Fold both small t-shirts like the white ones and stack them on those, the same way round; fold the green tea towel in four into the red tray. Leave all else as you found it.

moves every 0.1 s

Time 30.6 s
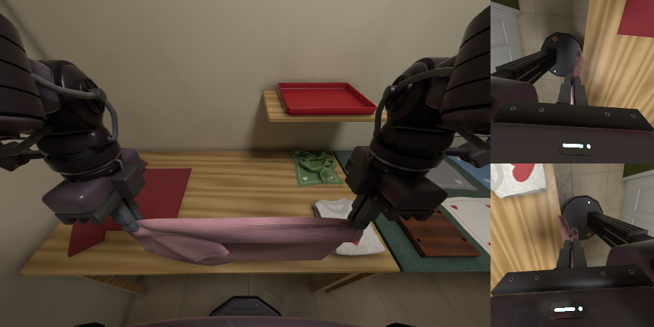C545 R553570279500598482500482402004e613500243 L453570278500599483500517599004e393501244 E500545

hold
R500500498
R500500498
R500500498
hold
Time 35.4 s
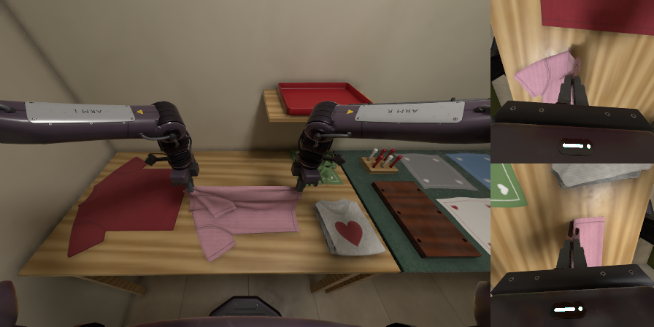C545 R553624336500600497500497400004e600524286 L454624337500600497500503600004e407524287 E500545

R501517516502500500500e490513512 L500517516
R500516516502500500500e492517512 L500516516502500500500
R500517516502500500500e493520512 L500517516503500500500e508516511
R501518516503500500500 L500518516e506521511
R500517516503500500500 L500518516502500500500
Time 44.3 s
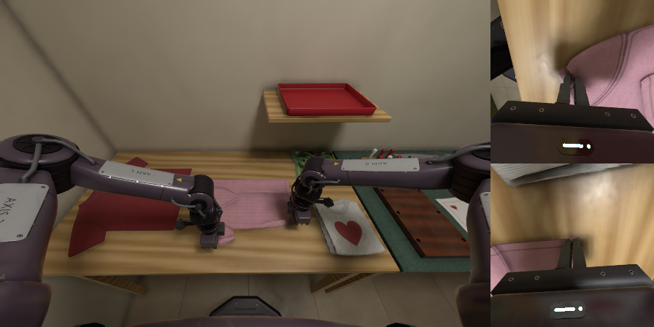C545 R553659322500600500500500400003e605549289 L475658303500600500501500600004e412551297 E500545

R500502502 L499502503
L499502502500500500495
hold
hold
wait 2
R500499497 L499499498
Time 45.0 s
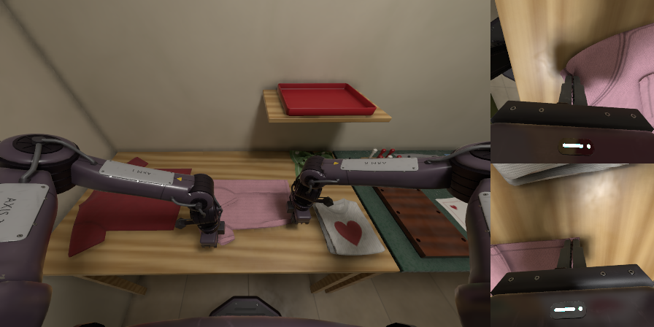C545 R553659323500600500500500400003e605549289 L475658304500600500501500600002e412551297 E500545

R500496494 L499496495
R500495490 L500495490
R500495486 L500494486
R500497483 L499495483
R500498482 L499498481
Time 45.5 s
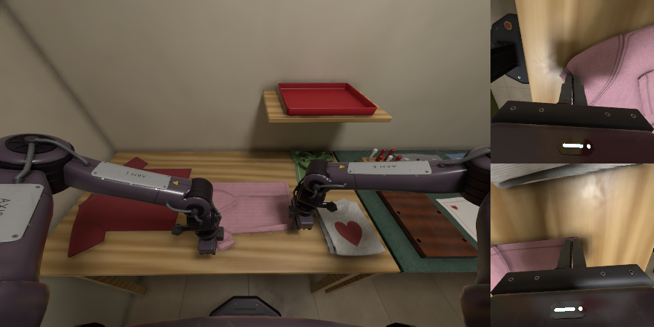C545 R553657316500600500500500400003e608548286 L475656297500600500501500600002e411550296 E500545

R500499481 L500499481e502499501
R500500481e503498497 L500499481
R500500482 L500499482
R499499483 L499500482
R500499483 L499500484
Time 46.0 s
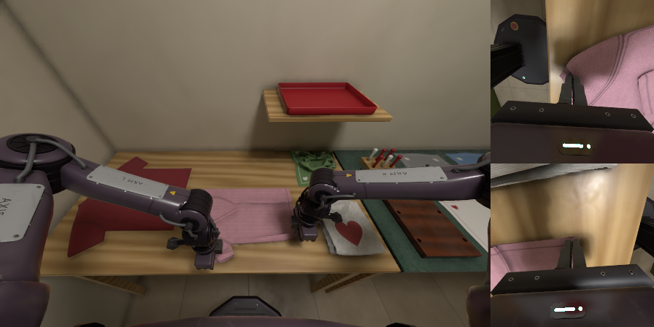C545 R553656306500600500499500400003e611547284 L475655287500600500501500600002e411550296 E500545

R500499486 L500499486
R499500490 L500499490
R500500493 L500500493
R500500496 L499500496
hold
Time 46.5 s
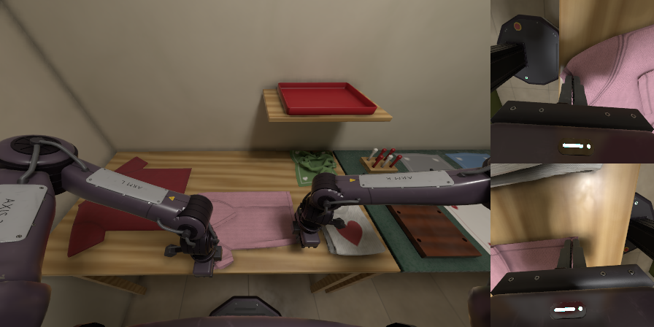C545 R553656302500600500500500400003e612548282 L475655283500600500501500600002e411551296 E500545

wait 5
R499499500
hold
hold
hold
R500497499499500500500 L500494499
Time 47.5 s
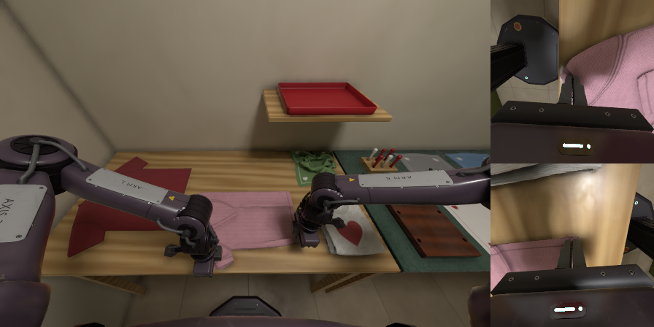C545 R553656302500600500500500400003e612548282 L475655284500600500501500600002e411551296 E500545

R500495500498500500500 L500488500499500500500
R500493501498500500500 L500482503497500500500
R500492501497500500500 L500479505497500500500
R500491502497500500500 L500478508497500500500
R499491503497500500500 L500480509497500500500
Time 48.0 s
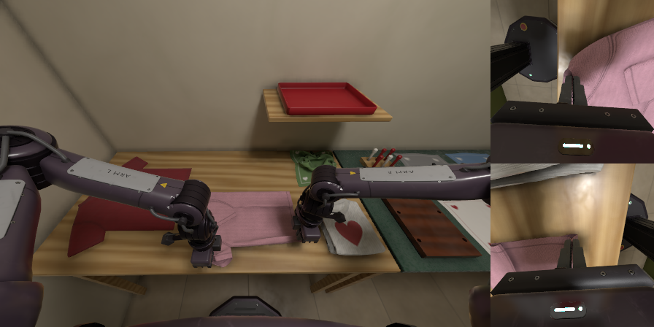C545 R553652304500600495500495400003e612546282 L475645287500600495500505600002e409545295 E500545

R499492504497500500500 L499481512497500500500e499485497
R499493505497500500500 L499482514497500500500e499486497
R500494505497500500500 L500484516497500500500
R500494506497500500500 L500486518497500500500
R500495507497500500500 L500488520497500500500
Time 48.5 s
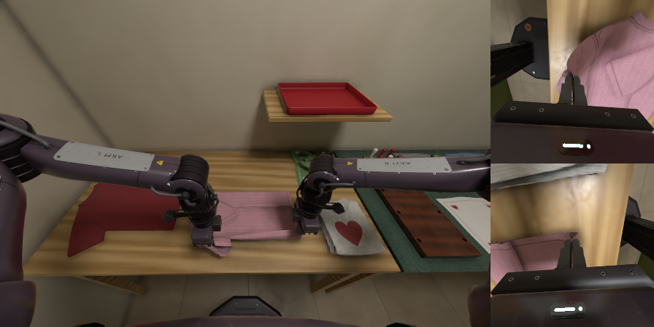C545 R553649307500599489500489401003e610544284 L475636296500599489500511599002e408539293 E500545

R500496507497500500500 L500490520497500500500
R499496507498500500500 L499492520498500500500
R499497508498500499500 L499493521498500500500
R500498507497500499500 L500494522497500500500e511495505
R500498508497500500500 L500496522497500500500e513490505
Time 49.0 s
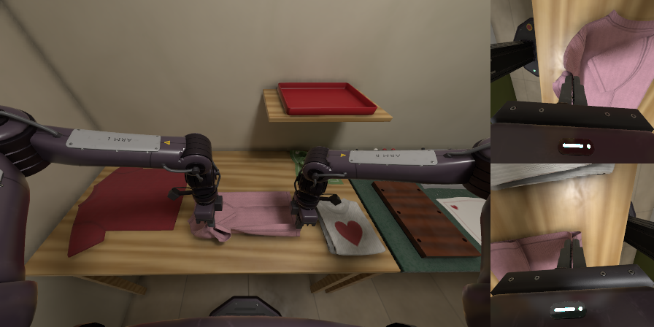C545 R553648312500599484499484401003e607544287 L475632308500599484500516599002e411536294 E500545

R500498508498500500500 L500498522498500500500e515489505
R500499507498500500500 L500500522498500500500e515494506
R500500507498500500500 L500502522498500500500e515499507
R500501508497500500500 L499504522498500500500
R500502508497500500500 L499505521498500500500
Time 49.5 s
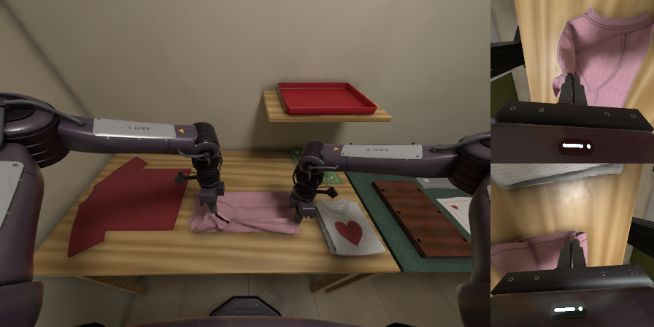C545 R553648317500598479499479402003e603544289 L475633321500598479500521598002e418533297 E500545

R499502507497500500500 L499506521498500500500
R499502506498500500500 L500507520497500500500
R500502507498500500500 L500509519497500500500
R500504507497500500500 L500512518498500500500
R500505506497500500500 L499514518498500500500
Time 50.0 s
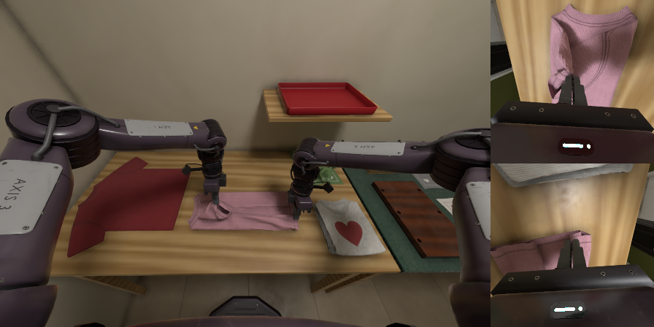C545 R553650321500596474500474404003e598545293 L475639332500597474500526597002e427538301 E500545

R500505505497500500500 L499516515497500500500
R500505504497500500500 L499517512497500500500
R500506503497500500500 L500518510498500500500
R499506502497500500500 L500519508498500500500
R499506501 L499518505497500500500
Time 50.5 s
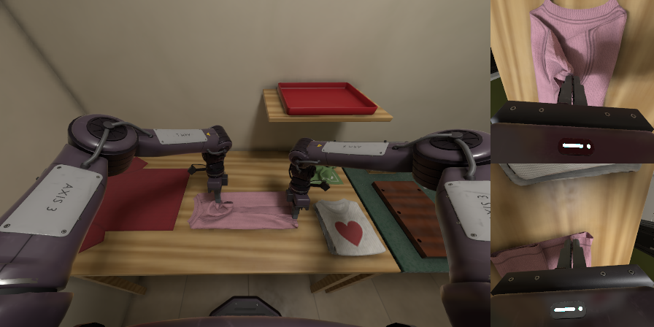C545 R553653323500595468500468405003e593548295 L475649339500595468500532595002e438546304 E500545

R499506501498500500500e488503506 L499516503
R500504500 L499512501499500500500
R500502500499500499500 L500508500499500500500
L500504499
hold
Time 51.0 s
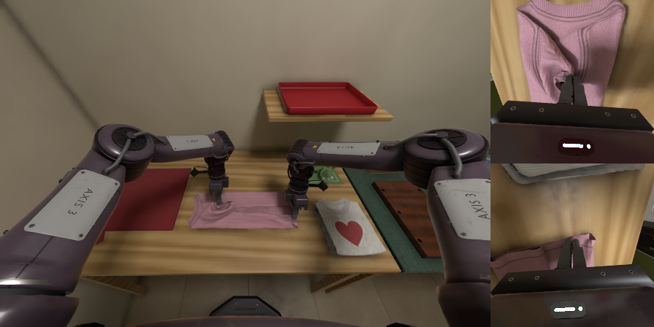C545 R553655324500594466499466406003e590549297 L475654340500594466500534594002e444551304 E500545

L499500498
hold
hold
hold
L498499498
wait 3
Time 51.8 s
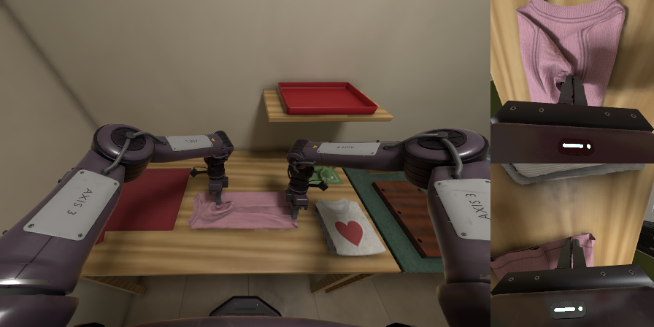C545 R553655324500594466499466406003e590549297 L475654340500594466500534594002e443551304 E500545

R499499501500500500511 L499499498499500500512
R499498503500500500522 L499499499499500500522
R500498503 L500498500
R500498501 L499498501
R499498501 L499498501
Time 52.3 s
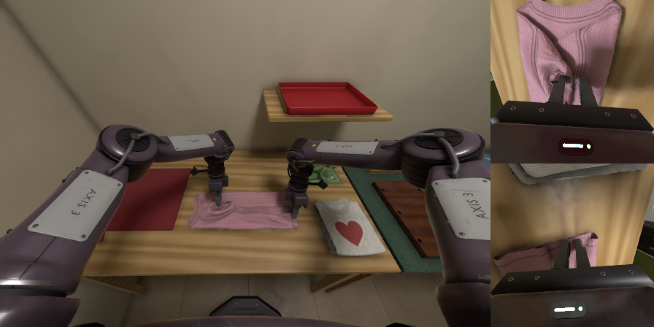C545 R553655325500594466499466406018e589549297 L475654341500594466500534594024e445551304 E500545

R499498503 L499498502
R500499505 L499499506
R500499508 L499500510
R499499510 L499499513
R499498510 L500498515501500500500
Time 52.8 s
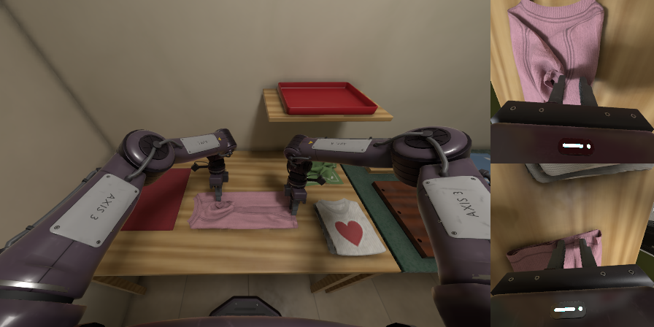C545 R553654330500594466499466406025e586549299 L475654347500594465500535594024e452554304 E500545

R500496509504500500500 L500496515505500500500
R500493508508500500500 L499494513508500500500
R500488505511500500500 L497489509511500500500
R499484503513500500500 L498485506513500500500
R499480499514500500500 L498480503514500500500
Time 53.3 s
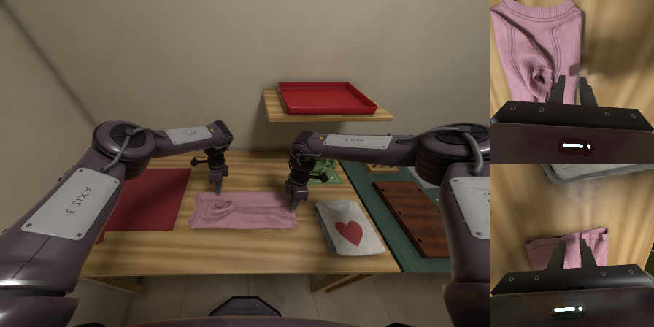C545 R553649334500599483500483401025e593545295 L475648354500599483500517599024e445549304 E500545

R500479496513500500500 L500480498513500500500
R499486497508500500500 L501487497508500499500
L500495498
L499500500500500500500
hold
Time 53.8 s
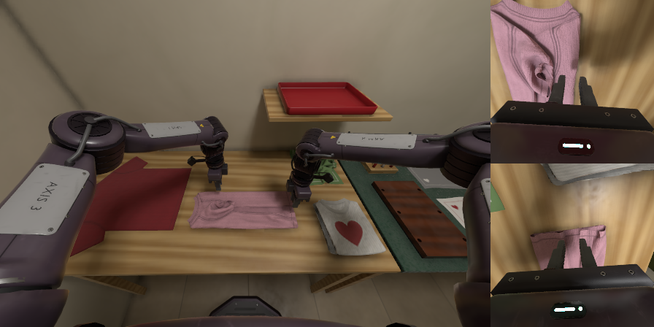C545 R553644334500600493500493400025e600541291 L475644354500600493500507600024e434544303 E500545

L500500497500500500497
L500499493
L500499490
L500499486
L501500483
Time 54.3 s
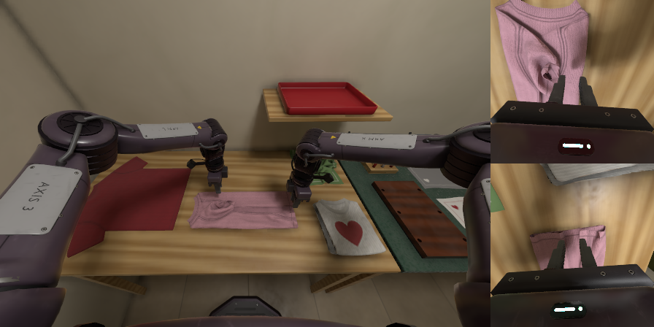C545 R553644333500600493500493400025e600541291 L475644350500600493500507600024e431543303 E500545

L501500482
L501501481
L501501481
L501501482
L500502482499500500479
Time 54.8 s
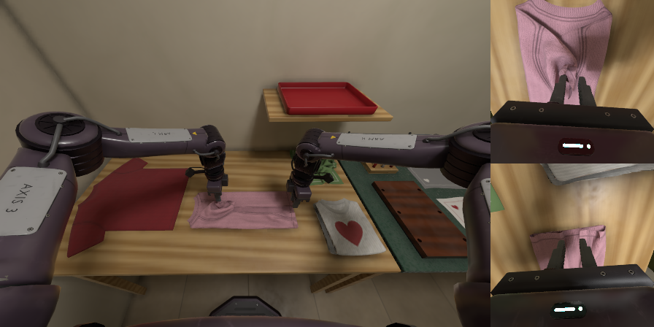C545 R553644333500600493500493400025e600541291 L476645340500600493500507600014e425543301 E500545

L500503480
L501504479499500500500
L501505480498500500500
L500507483
L500509487498500500500
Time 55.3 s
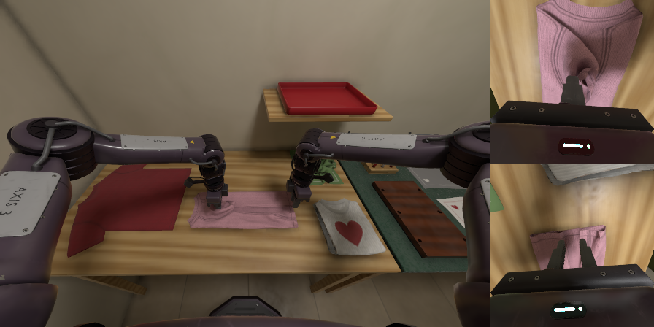C545 R553644333500600493500493400025e599541291 L476648331500600490500510600000e422545300 E500545

L500513491
L500515496
L500512502
L499508508
L499504513e511502504
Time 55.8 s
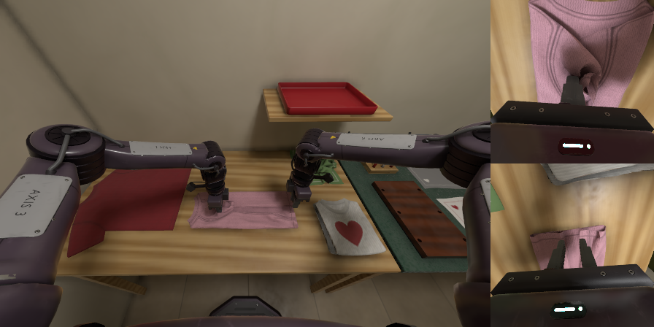C545 R553644333500600493500493400025e599542291 L476655332500599489500511599000e423549301 E500545

L499501516e513501504
L499499517e512501504
L499499516e512501504
L499499517
L499500516
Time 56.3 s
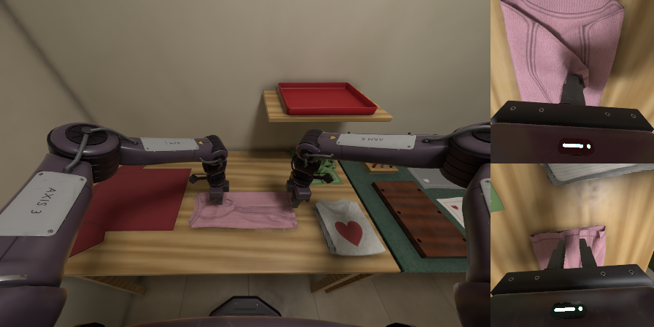C545 R553645333500600493500493400025e599542291 L476655342500599489500511599000e429549303 E500545

L497500516
L497499517
L497499517
L497499516
L497499515
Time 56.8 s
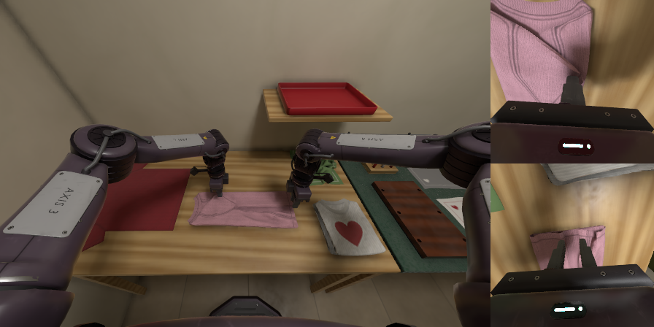C545 R553645333500600493500493400025e599542291 L475655351500599489500511599000e436551304 E500545

L498497513
L499491510501500500500
L499485507502500500500
L500482504504500500500
L501483501505500500500
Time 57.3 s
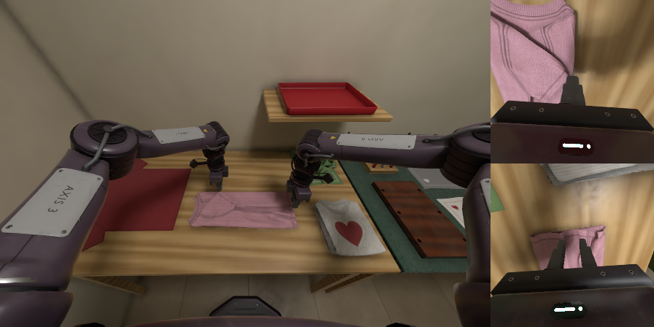C545 R553645333500600493500493400025e599542291 L475649356500600493500507600000e437548304 E500545

L501485499505500500500
L501487499505500500500
L501489499504500500500
L500492499
L500496498501500500500
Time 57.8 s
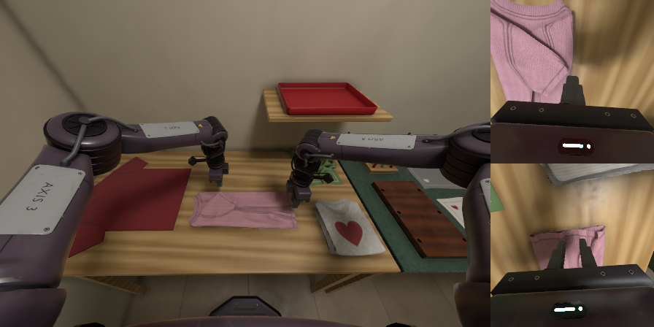C545 R553645333500600493500493400025e599542291 L476643357500600500500500600000e432544303 E500545

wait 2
L499499499
hold
R499499499 L498499498 B500500499
R498499500500499500500 L497499498500499500500 B500500497
R496499500 L495499497 B500501495
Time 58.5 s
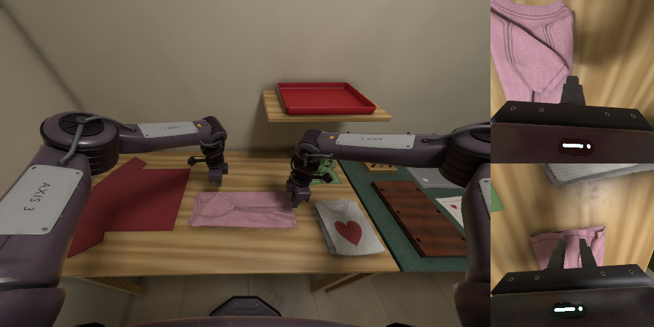C545 R552645334500600493500493400025e599542292 L475643356500600500500500600000e431544302 E500545

R495499501500499500500 L494500497500499500500 B500502493
R493499501500498500500 L492500496500498500500 B501502491
R492499502500497500500 L490499496500498500500 B501502490
R491499503500497500500 L489499496500498500500 B501502488
R490499503501498500500 L488499495500497500500e494497498 B500502486
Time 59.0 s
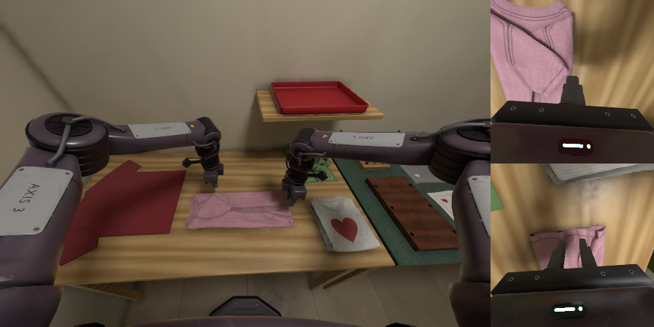C545 R548645335501600493505493400025e596542294 L470644355500600500496500600000e427543301 E500545

R489499502501497500500 L487499494500496500500 B501503484
R488499502500496500500 L486499493500496500500 B501503483
R487499504500496500500 L485500493500497500500 B501503482
R486499504500496500500e485499507 L483500493500496500500 B501503481
R485499503500496500500e484499507 L483499491500496500500 B501504479
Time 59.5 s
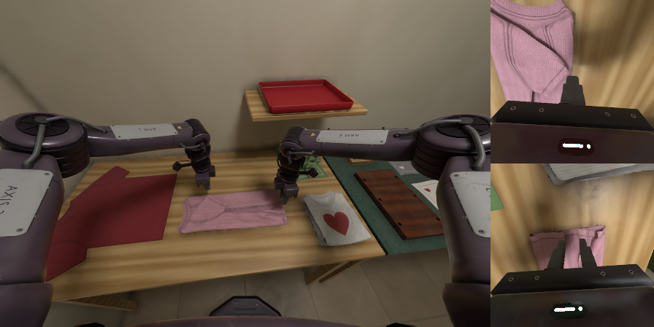C545 R542645337501600493511493401025e590542296 L463644352500600500489500599000e420542299 E500545

R485499504500496500500e483500507 L483499491500496500500 B501504478
R485499503500496500500 L482499490500495500500 B501504477
R484499503500496500500 L482499490500495500500 B501504477
R483500503500495500500 L483499490500496500500 B501504477
R483500503501495500500 L482499490500496500500 B501504477
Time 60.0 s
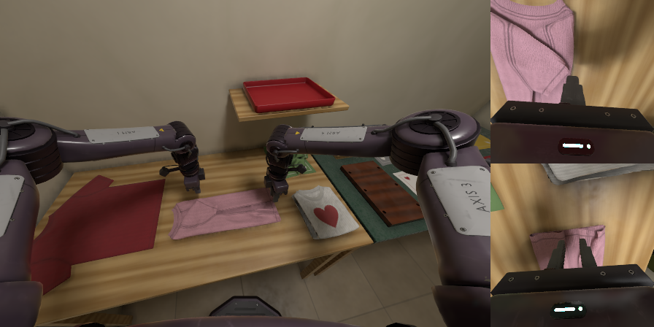C545 R532644340502600493520493402025e581542300 L452643347500600500480500598000e410542294 E500545

R484499502501495500500 L482499489500495500500 B502504476
R484499501500495500500 L483499488500495500500 B502504476
R484499501500496500500 L484499489500495500500 B501504477
R484500501500496501500 L484500489500495500500 B501504477
R485499500500495501500 L484499488500496500500 B501504478
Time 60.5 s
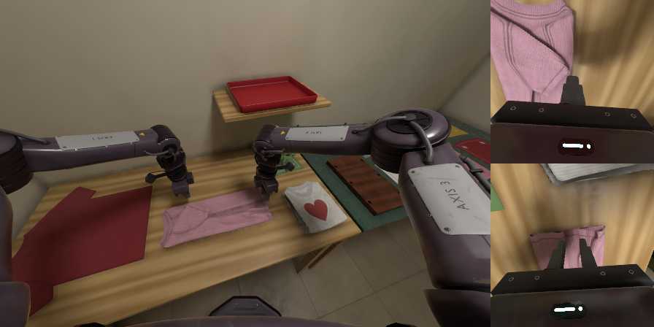C545 R523644342502600493529493405025e573542303 L443643341500600500471500596000e401542288 E500545

R486499501500496500500 L485499488500496500500e492497493 B501504479
R486500501500496500500 L486499489500496500500e492498493 B501504479
R487500500500496500500 L488499490500496500500 B501504480
R488499500500496500500 L489500490500496501500 B501503482
R489499499501497500500 L489499489500497501500 B501503483
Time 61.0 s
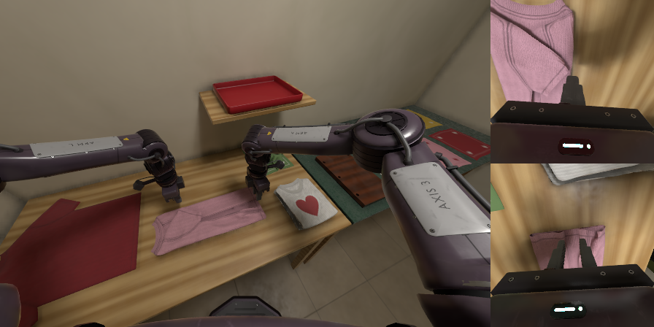C545 R516645342503600493536492407025e566543304 L436644336500600500464500593000e395542282 E500545

R490499499501497500500 L490498490500497500500 B501503484
R491499499500497500500 L492499492500497500500 B501502486
R492499499500498500500 L493499493500498500500 B501502488
R494500499500498500500 L495499493500498500500 B500502490
R495500499 L496499494 B500502491
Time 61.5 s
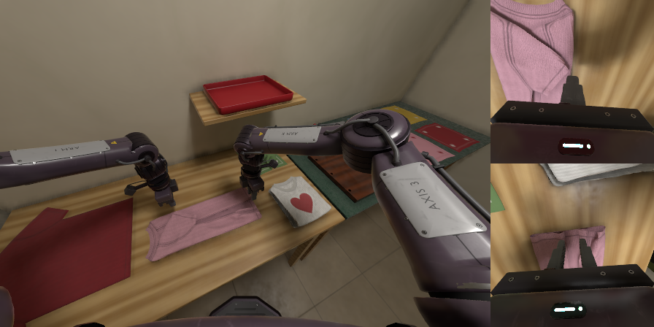C545 R511645343503600493540493409025e561544304 L431644332500600500460500592000e391542278 E500545

R496499498500499501500 L496499495500499500500 B500501493
R498499498500499501500 L498499497500499500500 B500501495
R500500499 L500499498
hold
hold
hold
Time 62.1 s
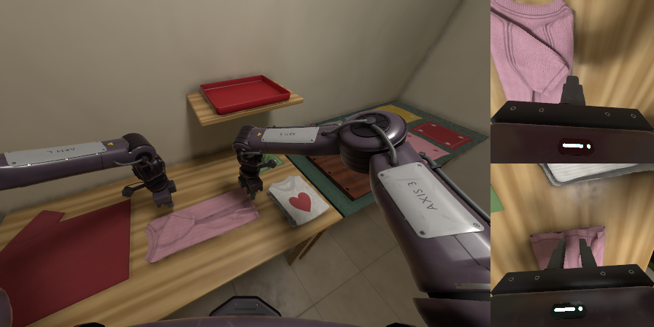C545 R510645343503600493541493409025e560544304 L430644331500600500459500591000e390542277 E500545

R502499496501497500500 L505498500500503500510
R503498493502493501503 L509498501500507500509
R505498491503488501500 L514498502500510500500
R506498489504485501500 L517497503500513500512
R506498489505484501500 L518497504500514500500
